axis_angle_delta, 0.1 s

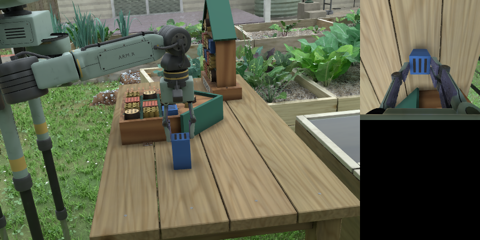R 595 -271 101, 0 0 -100, -100 7 0, 48. Base. Camera 539 -1194 505, 6 93 -37, 99 -9 -7

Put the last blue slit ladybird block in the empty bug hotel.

position: 0.0 0.0 0.7; gripper: 3.8
base: 0.0 0.0 0.0
